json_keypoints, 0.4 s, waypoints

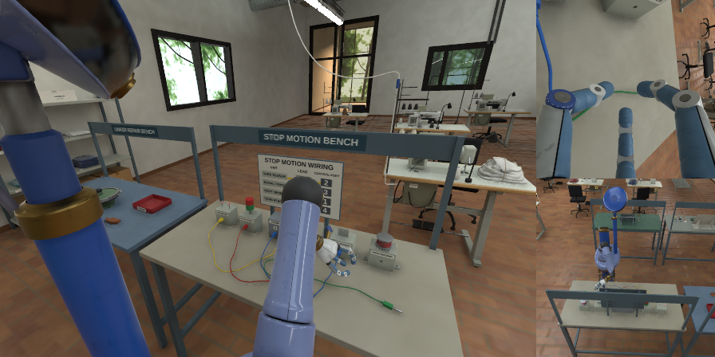R 599 -49 956, 30 -68 -67, -66 -65 37, 32, tips 0 -24 147, 21 12 147, -21 12 147. Base. Camera -153 -104 1604, 84 40 -37, 42 -91 -5
{"arm": {"points": [562.5, 32.8, 1036.5, 616.1, -31.8, 946.8, 581.4, -66.1, 966.1], "thumb": [0.0, -24.4, 146.5], "index": [20.9, 11.8, 146.7], "middle": [-20.9, 12.2, 146.5]}, "base": [0.0, 0.0, 0.000]}

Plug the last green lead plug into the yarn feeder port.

{"arm": {"points": [581.1, -64.6, 1020.3, 599.4, -143.2, 927.8, 552.8, -158.4, 946.4], "index": [21.0, 11.8, 146.7], "middle": [-21.1, 12.1, 146.5]}, "base": [0.2, 0.1, 0.000]}
